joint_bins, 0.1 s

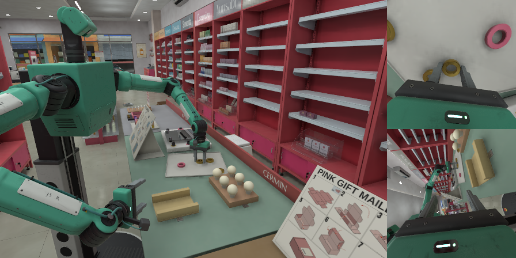R joints 56 86 -100 105 3 56 -46, 412 -351 183, 22 96 -16, 0 -16 -99, 74. L joints 78 42 -114 92 78 -59 -57, 569 255 19, 0 0 -100, -93 38 0, 44. Torso joints 753. Base. Camera 646 -1005 618, -8 95 -30, 100 8 -2

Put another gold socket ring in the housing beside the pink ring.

128 128 128 128 128 128 128 172 129 129 129 130 128 127 128 81 128 128 128 128
